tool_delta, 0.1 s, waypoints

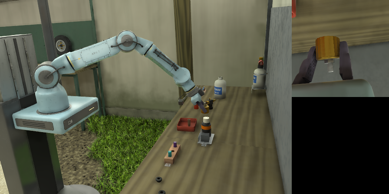R 270 462 1236, 56 82 -12, 21 0 98, 40. Base. Camera 534, -2 30 95, 100 7 0

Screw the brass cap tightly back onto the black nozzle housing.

R468459450491500487492 B500500500
